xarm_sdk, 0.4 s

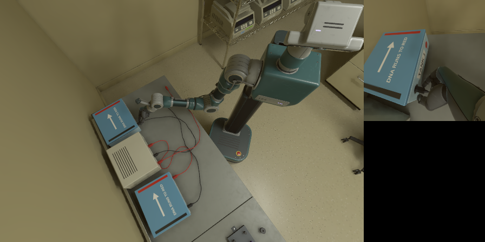R 282 -648 50, 75 -14 -64, -54 -69 -48, 12, tips 16 28 124, 15 66 125, 7 45 64, -10 42 57, -22 41 52. Base. Camera 584 -217 1077, -35 -16 -92, -31 95 -5
arm.set_servo_cartesian([281.5, -648.2, 50.0, -143.0, -36.6, -62.4])
arm.set_gripper_position(104)
arm.move_thumb(16.2, 28.4, 124.0)
arm.move_index(15.4, 65.5, 125.1)
arm.move_middle(6.7, 44.8, 64.3)
arm.move_ring(-9.7, 42.4, 57.4)
arm.move_little(-22.2, 41.5, 52.2)
base.move(0.0, 0.0, 0.0)

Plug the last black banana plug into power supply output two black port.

arm.set_servo_cartesian([266.4, -637.0, 75.6, -143.0, -36.6, -62.5])
arm.set_gripper_position(150)
arm.move_thumb(15.4, 24.6, 124.0)
arm.move_index(15.4, 69.5, 125.1)
arm.move_middle(6.7, 43.5, 73.7)
arm.move_ring(-9.7, 39.3, 63.3)
arm.move_little(-22.0, 40.6, 57.4)
